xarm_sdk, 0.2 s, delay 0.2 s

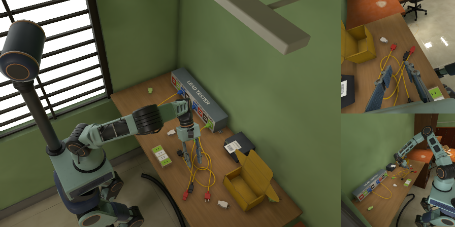R 457 -225 115, -12 -56 -82, -99 15 4, 44. Base. Camera -63 -806 1378, 35 54 -76, 85 -53 1
arm.set_servo_cartesian([456.8, -225.2, 114.7, 177.3, -35.1, -97.0])
arm.set_gripper_position(269)
base.move(0.0, 0.0, 0.0)

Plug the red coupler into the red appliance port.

arm.set_servo_cartesian([395.7, -279.6, 90.9, 177.8, -40.1, -124.8])
base.move(0.3, 0.0, 0.0)
